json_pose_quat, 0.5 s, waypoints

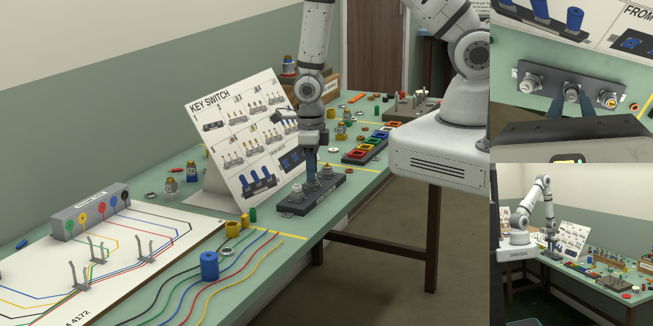R 373 207 63, -1 0 -100, 53 -85 0, 29. Base. Camera -633 1400 683, 68 -65 -35, -71 -71 -6
{"arm": {"position": [0.373, 0.207, 0.063], "rotation": [0.001, 0.961, 0.277, -0.005], "gripper": 0.029}, "base": [0.000, 0.000, 0.000]}

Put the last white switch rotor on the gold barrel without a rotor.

{"arm": {"position": [0.373, 0.204, 0.079], "rotation": [-0.002, 0.961, 0.278, -0.002], "gripper": 0.035}}
